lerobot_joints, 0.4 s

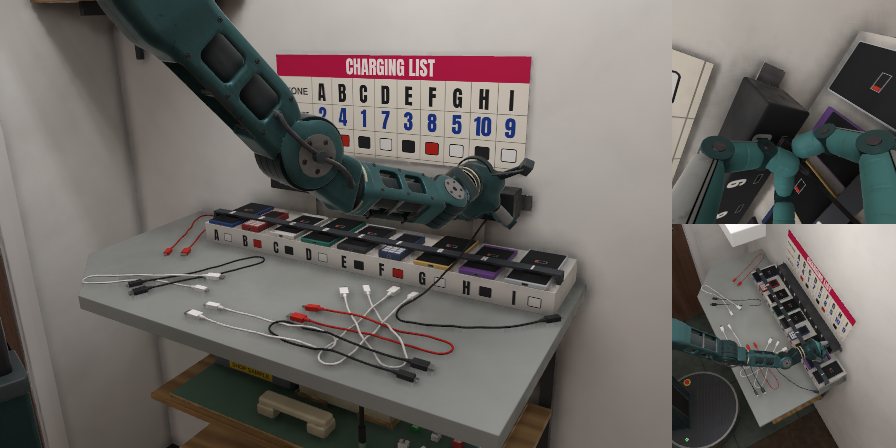R joints 4 33 39 133 -31 44, 746 40 135, 77 25 -59, -56 -18 -81, 10, tips 0 4 128, 15 8 136, -16 9 136. Torso joints 811. Base. Camera -127 -645 491, 57 76 -33, 79 -61 -3
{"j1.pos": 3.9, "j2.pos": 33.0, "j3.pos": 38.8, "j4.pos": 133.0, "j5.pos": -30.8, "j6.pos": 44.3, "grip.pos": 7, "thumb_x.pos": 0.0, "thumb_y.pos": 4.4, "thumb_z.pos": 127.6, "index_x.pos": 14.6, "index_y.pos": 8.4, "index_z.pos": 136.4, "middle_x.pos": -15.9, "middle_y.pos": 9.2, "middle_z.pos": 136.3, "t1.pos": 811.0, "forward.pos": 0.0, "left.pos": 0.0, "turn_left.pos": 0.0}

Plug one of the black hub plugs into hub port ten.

{"j1.pos": 3.4, "j2.pos": 36.1, "j3.pos": 33.3, "j4.pos": 137.0, "j5.pos": -32.6, "j6.pos": 39.9, "grip.pos": 0, "thumb_x.pos": 0.0, "thumb_y.pos": 4.4, "thumb_z.pos": 128.0, "index_x.pos": -5.1, "index_y.pos": -2.7, "index_z.pos": 120.0, "middle_x.pos": 5.1, "middle_y.pos": -2.8, "middle_z.pos": 119.6, "t1.pos": 811.0, "forward.pos": 0.0, "left.pos": 0.0, "turn_left.pos": 0.0}
